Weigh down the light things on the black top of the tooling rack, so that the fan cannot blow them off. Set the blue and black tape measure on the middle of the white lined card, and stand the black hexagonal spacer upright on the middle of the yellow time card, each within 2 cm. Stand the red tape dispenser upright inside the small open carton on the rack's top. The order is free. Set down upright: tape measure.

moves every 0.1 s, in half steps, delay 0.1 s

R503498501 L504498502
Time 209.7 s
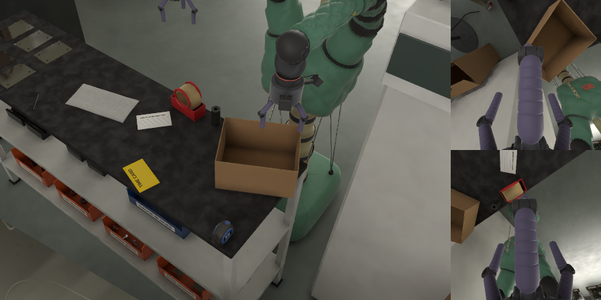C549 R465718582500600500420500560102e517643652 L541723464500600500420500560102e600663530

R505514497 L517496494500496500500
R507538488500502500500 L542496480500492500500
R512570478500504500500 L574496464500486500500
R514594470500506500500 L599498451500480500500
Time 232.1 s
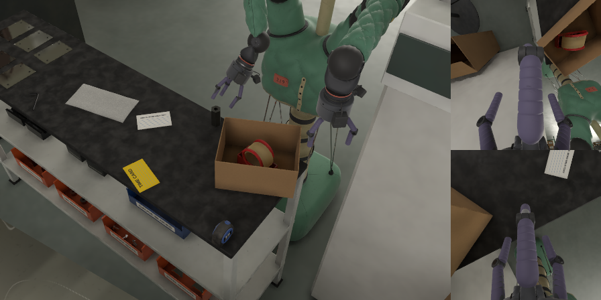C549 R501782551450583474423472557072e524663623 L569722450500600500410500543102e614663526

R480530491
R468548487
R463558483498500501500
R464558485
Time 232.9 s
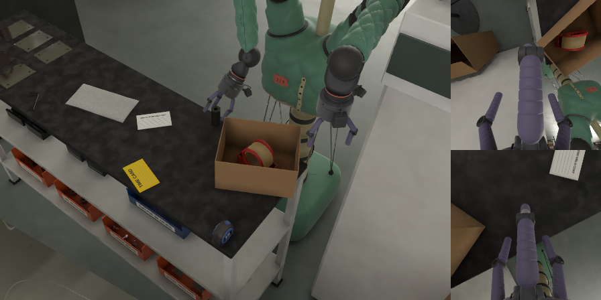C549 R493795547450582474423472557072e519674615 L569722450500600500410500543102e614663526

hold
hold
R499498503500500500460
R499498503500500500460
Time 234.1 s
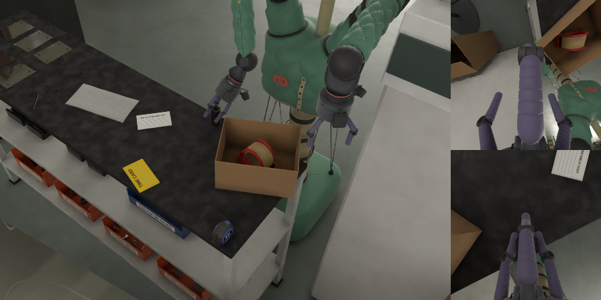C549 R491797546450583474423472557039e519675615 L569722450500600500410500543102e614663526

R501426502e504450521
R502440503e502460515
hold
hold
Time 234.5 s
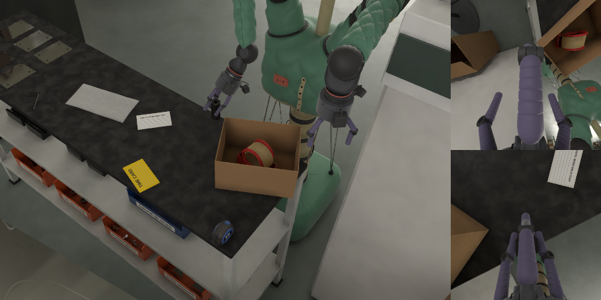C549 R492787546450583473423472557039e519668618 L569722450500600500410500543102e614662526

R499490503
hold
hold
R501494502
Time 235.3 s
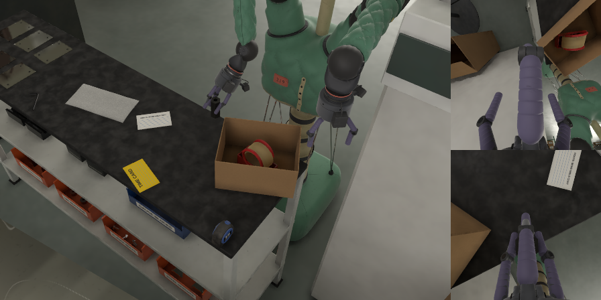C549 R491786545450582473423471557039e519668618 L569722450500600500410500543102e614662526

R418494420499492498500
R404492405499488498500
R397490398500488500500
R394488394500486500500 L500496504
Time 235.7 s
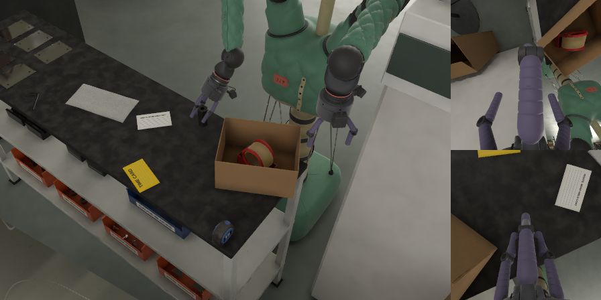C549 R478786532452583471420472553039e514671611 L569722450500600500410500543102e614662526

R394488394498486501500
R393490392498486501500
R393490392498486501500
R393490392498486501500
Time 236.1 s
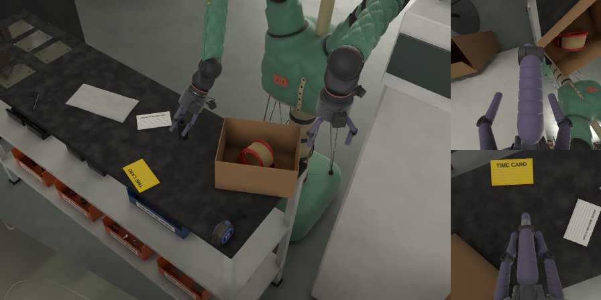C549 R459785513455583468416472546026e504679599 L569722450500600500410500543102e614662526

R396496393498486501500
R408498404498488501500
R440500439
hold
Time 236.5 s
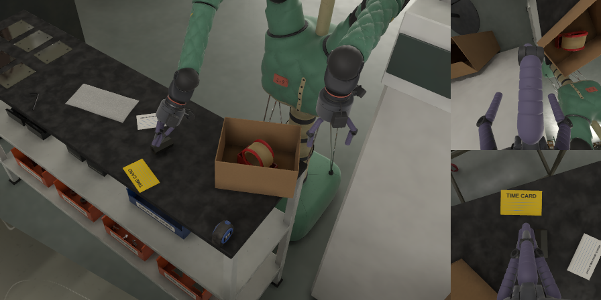C549 R444785497457583465413472541002e498689590 L569723450500600500410500543102e614662526

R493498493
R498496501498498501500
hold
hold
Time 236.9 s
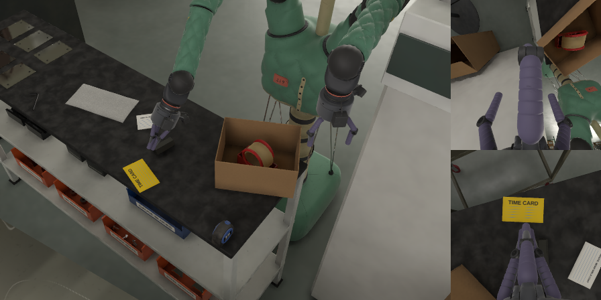C549 R443785496457583464413472540002e498690589 L569722450500600500410500543102e614662526

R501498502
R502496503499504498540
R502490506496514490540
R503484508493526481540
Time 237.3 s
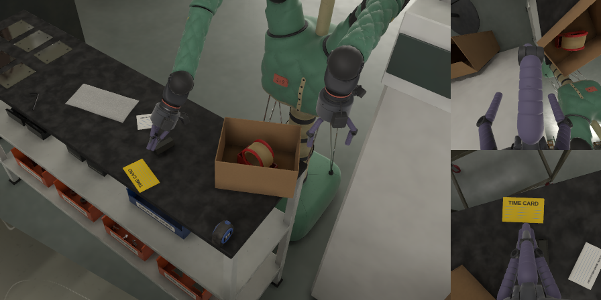C549 R443785496457583464413473542002e498690589 L569722450500600500410500543102e614662526

R502484511489536476540
R504488514490542473540
R505494518490544473540
R503496519490544473540
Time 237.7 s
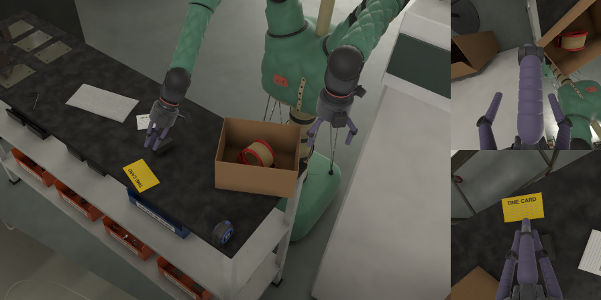C549 R443783497461586468420485558030e498689589 L569722450500600500410500543102e614662526

R503500519490544473537
R503502519490546473500
R505504518491546475500
R505506518494546475500
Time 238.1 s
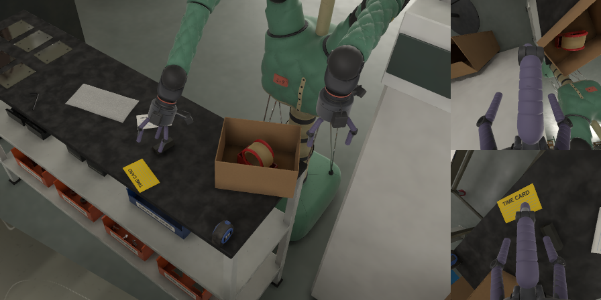C549 R443784500467590472438501579076e497690589 L569722450500600500410500543102e614662526

R505506518494546475500
R504506517495546477500
R504506517495548477500
R504508517495548477500
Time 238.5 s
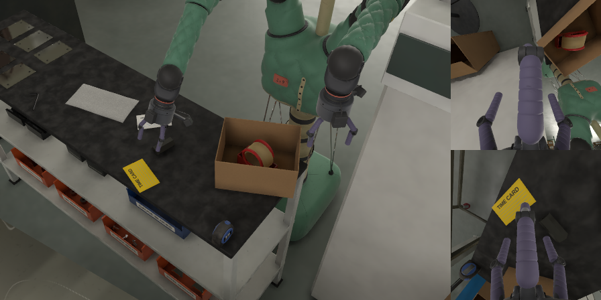C549 R444785503472593477461510591076e496691589 L569722450500600500410500543102e614662526

R504506517496548479500
R504506517498548478500
R504508517499548479500
R504508517499548479500
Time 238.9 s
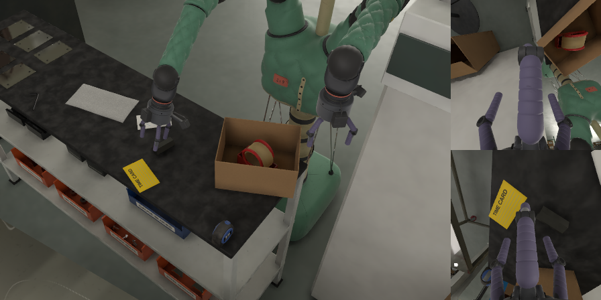C549 R444786504478596482484515598076e495693588 L569722450500600500410500543102e614662526

R504508517500548481500
R504506517501548483500
R505508516501550483500
R502506515501550483500
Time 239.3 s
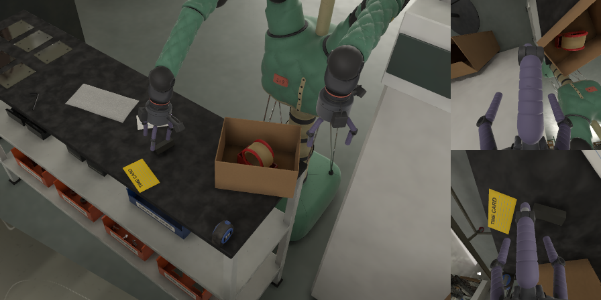C549 R445788507484598487512515598076e495696587 L569722450500600500410500543102e614662526

R504508517501550483500
R504508517504550483500
R504508517505550485500
R504508517505550485500
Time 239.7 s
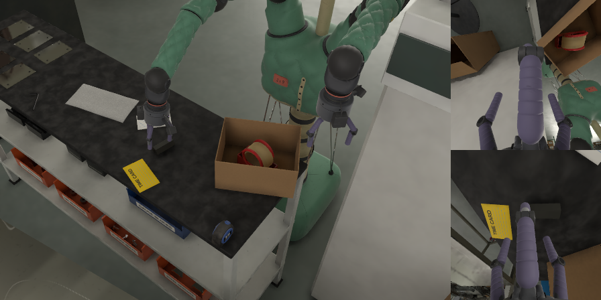C549 R445790509490599491540512591077e494699586 L569722450500600500410500543102e614662526

R505508518506550487500
R505508518506550487500
R505508518507550488500
R505508518507548488500
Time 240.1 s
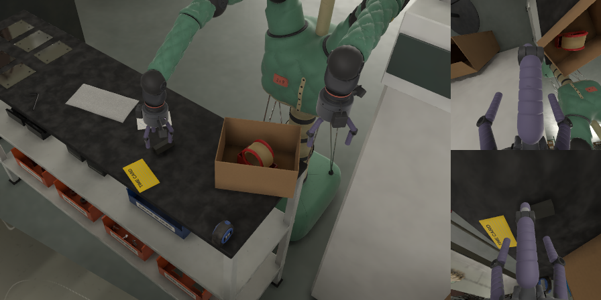C549 R446792511496600497564505577076e493703585 L569722450500600500410500543102e614662526

R504506514506534491500
hold
R502498506
hold
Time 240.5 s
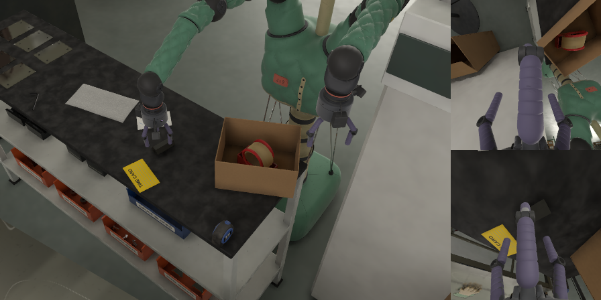C549 R446793512500600500577500564077e492707583 L569722450500600500410500543102e614662526

hold
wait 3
R503496505
hold
hold
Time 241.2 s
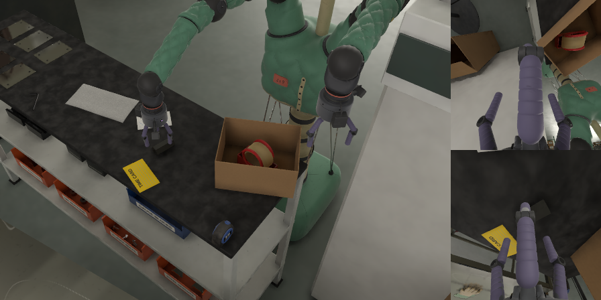C549 R446793513500600500577500564076e492707583 L569722450500600500410500543102e614662526

R502496503
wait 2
R503518501
R503538501
R504558502498498501500
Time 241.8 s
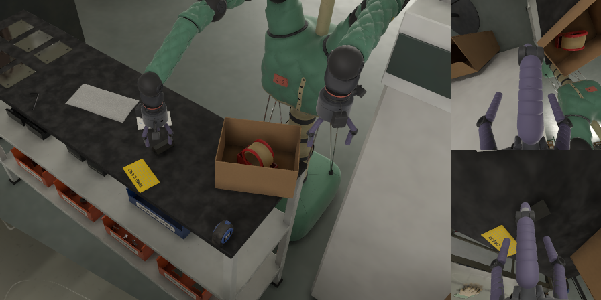C549 R446794512500600500577500564076e492707583 L569722450500600500410500543102e614662526

R502562503
R502554503
R502544503
R499526503
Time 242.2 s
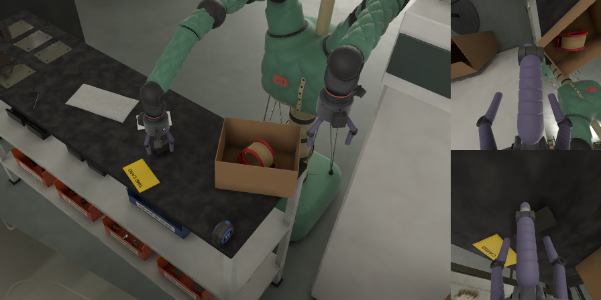C549 R446804512500600500576500565077e492713582 L569722450500600500410500543102e614662526

hold
R500502504
R502498503500500500460
R502498503500500500460
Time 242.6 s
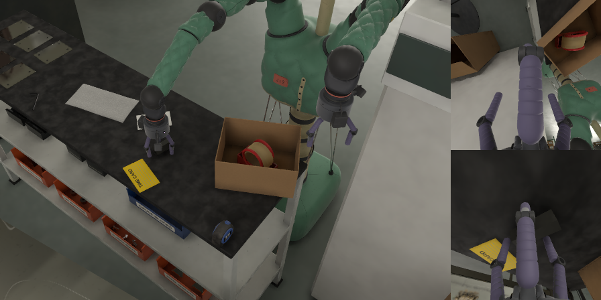C549 R446807512500600500576500565077e492715582 L569722450500600500410500543102e614662526

R502496503500500500460
hold
R502496503500500500460
R502496503500500500460
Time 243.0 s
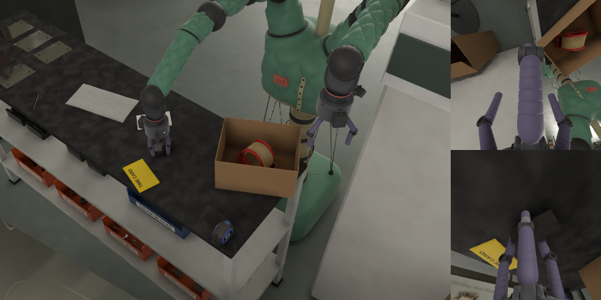C549 R446807512500600500576500565045e492715582 L569722450500600500410500543102e614662526

R502494503500500500490
R502478503500500500490
R502460503500500500490
R500434504
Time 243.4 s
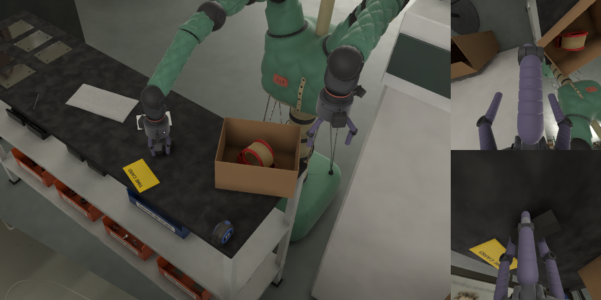C549 R447806512500600500576500565044e492715582 L569722450500600500410500543102e614662526

R500422504
R502436506
R502460503
hold
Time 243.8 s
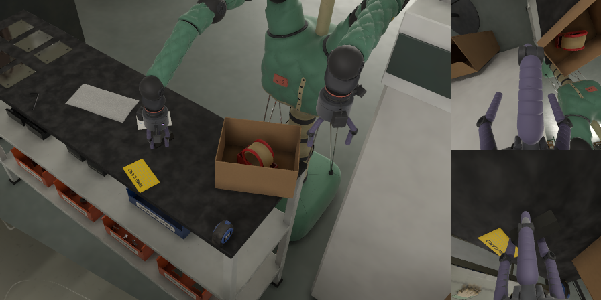C549 R446796513499600500576501565044e492708584 L569722450500600500410500543102e614662526

hold
hold
hold
hold
hold
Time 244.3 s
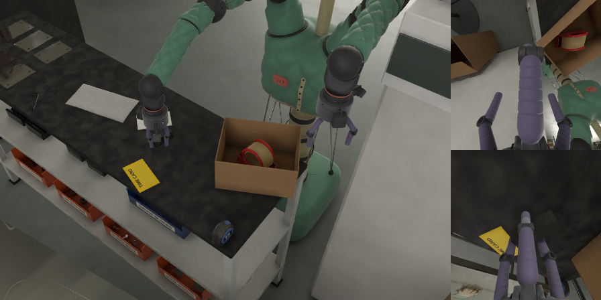C549 R446795512500600500576500565044e492708583 L569722450500600500410500543102e614662526

hold
R497480495486494504500
R494468487473490510500
R488462477462486515500
R484464472457484518500
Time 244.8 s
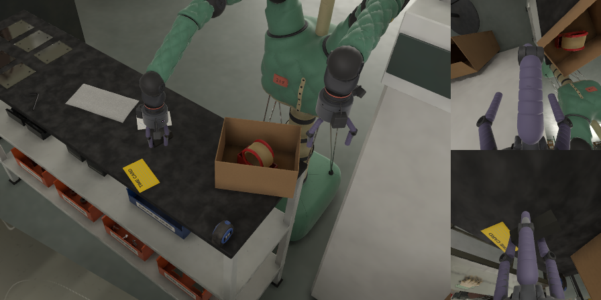C549 R446793511497600492574508567044e492704585 L569722450500600501410500543102e614662526

R484470468455482519500
R482474464456482521500
R481478462457484522500
R481482462457484522500
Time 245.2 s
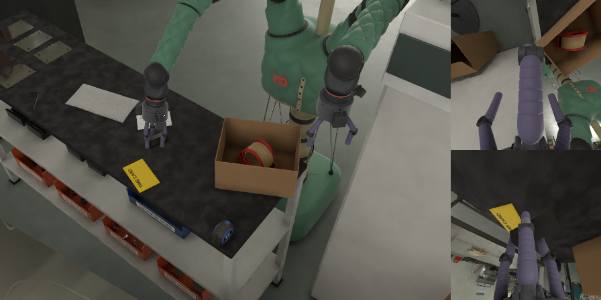C549 R443790504487593465564534568044e491694594 L569722450500600501410500543102e614662526

R481482462456484524500
R482484464458484524500
R483484470463488524500
R484486475466490522500
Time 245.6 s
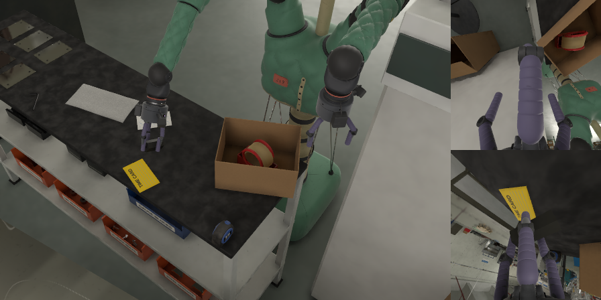C549 R440788498481582446554554564044e490693597 L569722450500600500410500543102e614662526

R486488478470492519500
R485492481473492517500
R484492482476494518500
R484492482477494517500
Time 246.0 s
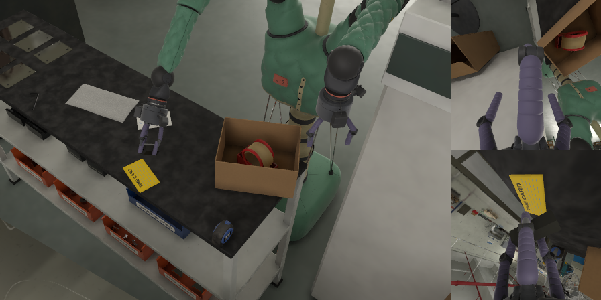C549 R438787494476570433545569556044e490695598 L569722450500600500410500543102e614662526

R488494481476494518500
R490494480474494519500
R492496479472494520500e553622509
R490494480472494523500e545616504
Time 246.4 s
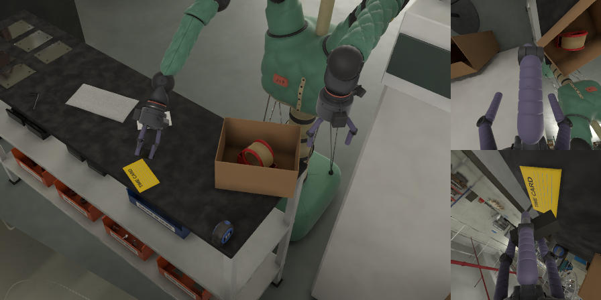C549 R436788490472559424536580548044e496708601 L569722450500600500410500543102e614662526

R490496480473494522500e531596499
R491498482473494522500e513576494
R491500482472494520500e499560491
R489508483470496524500e491558487
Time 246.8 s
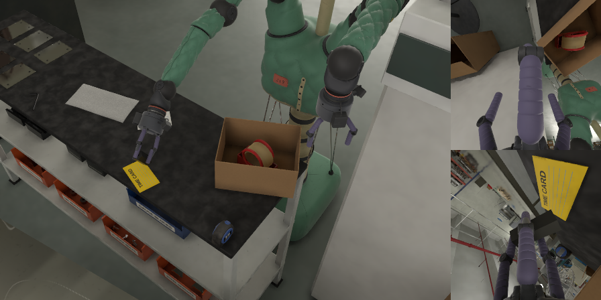C549 R434789486470542415524590536044e502726601 L569722450500600500410500543102e614662526

R486514483467496526500e488566484
R487522487466498529500e485574481
R490528492466498529500e489582483
R494530499473500522500e490570485
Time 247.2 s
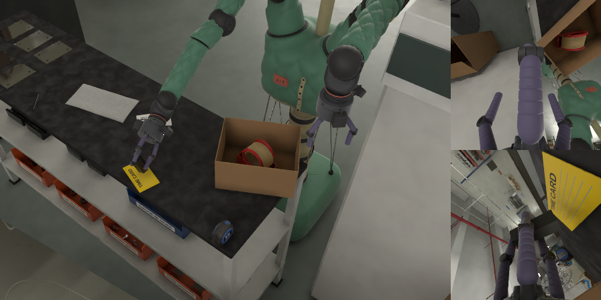C549 R432793483467523408510597520044e501736599 L569722450500600500410500543102e614662526

R498526504e490550488
R500516504e492528491
Re493514493
hold
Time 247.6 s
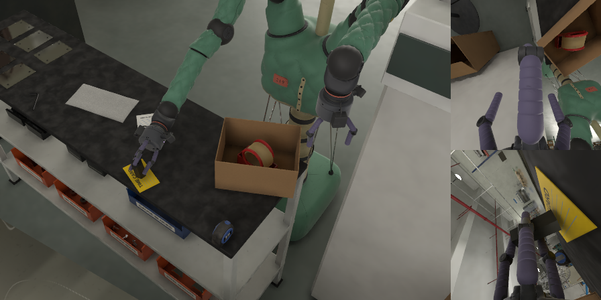C549 R432796483466514407505599513044e500741599 L569722450500600500410500543102e614662526

hold
hold
R502502503500500500528 L484512501495514503470
R502496503 L468528502488528508500
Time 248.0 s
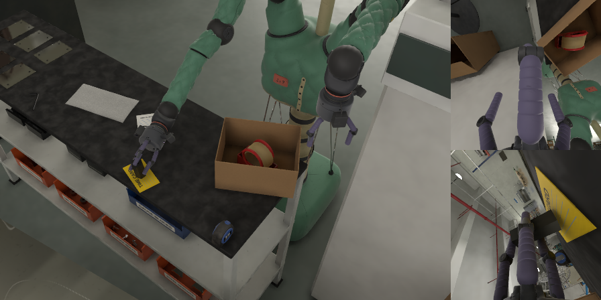C549 R432796483466514407504599513044e500742598 L569723450500600500410500544102e614662526

R501468502e489470498 L455540500485540510500
R501432502e478428500 L450542499482544509500
R501386502e478390507 L451540498480546510500
R504360502 L454540499478546510500
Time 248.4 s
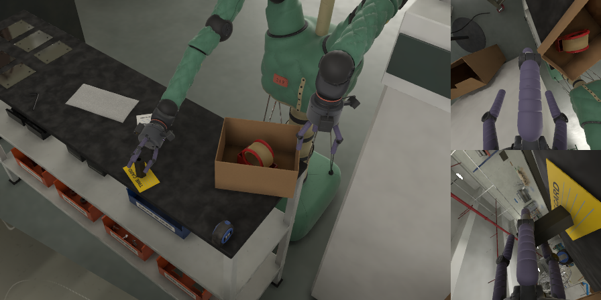C549 R431789483466513407505599513072e498733599 L561730449494600492423500563073e614661528

R504348502 L455540500478546510500
R502342503 L457538499477546508500
R501342502 L456538497477546505500
R501340502 L456538497476546503500
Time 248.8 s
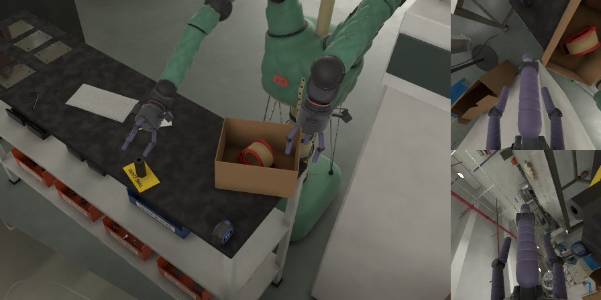C549 R432765483466514407505599513072e498714603 L554736449487598483441506580072e614660529

R501340502 L456536497474546504500
R504338502 L457536499473546503500
R502338503 L458534501473544503500
R502340503 L458536501472544501500
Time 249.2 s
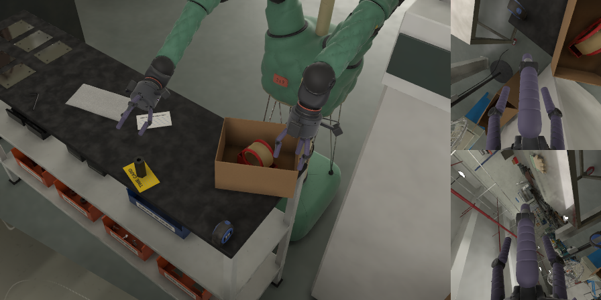C549 R432740483466514407505599513072e500698607 L547743448480594474462517591072e613660530

R502350503 L458534498471542499500
R502362503 L458536498471542499500
R502384503 L458534498470542498500
R502408503 L457534499470542498500
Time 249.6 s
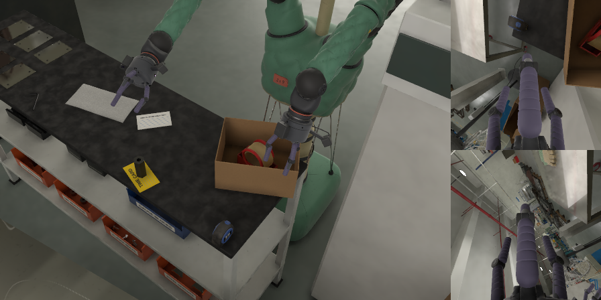C549 R432719483466514407505599513072e501685610 L540749447473590465484532594072e612661529

R502438503 L457536499469542496500
L457536499468540494500
L457538499467540493500
L454536499467538493500
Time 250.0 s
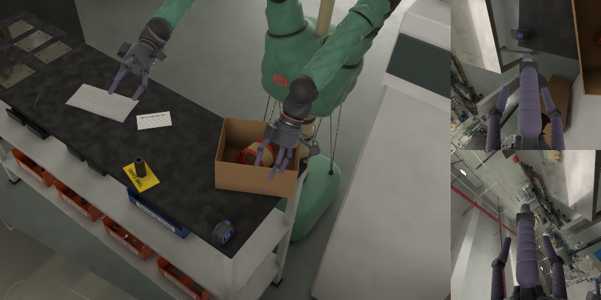C549 R432712483466514407505599513072e501681610 L534754447468585458504545589072e610663529

R501496502500500500500 L454538499467538493500
L454538499466538491500
L454540499465538489500
L452540500465536489500
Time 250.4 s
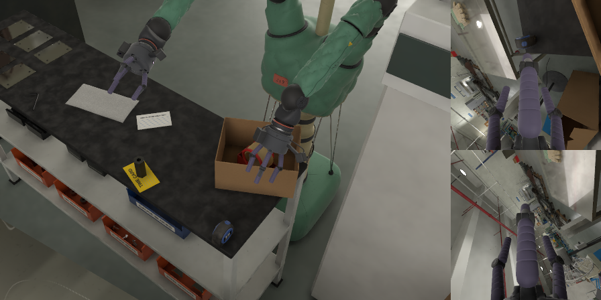C549 R432711483466514407505599513072e501681610 L527761446462578450524560577072e606667527

L452540500467532490500
R502496503 L456536502470528491500
L469524501477520493500
L483512504486512497500
